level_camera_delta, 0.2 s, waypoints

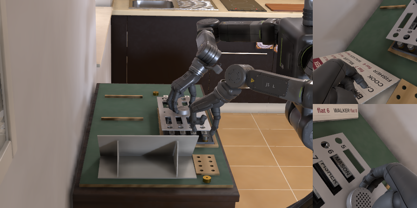R 116 720 1788, -1 100 0, -91 0 -41, 44, tips 15 17 124, 24 75 125, 7 76 125, -10 42 56, -22 42 51. L 161 659 1464, 0 100 0, 92 0 -39, 25, tips 15 -19 124, 15 -74 125, 6 -43 74, -10 -40 66, -22 -39 60. Base. Camera 804, 1 37 93, 100 -3 0

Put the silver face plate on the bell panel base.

R514511490500500499486t502528493i498485497m500486496r500499501l500500500 L500500501500500500501t500500500i500500500m500500500r500500499l500500500 B500500500
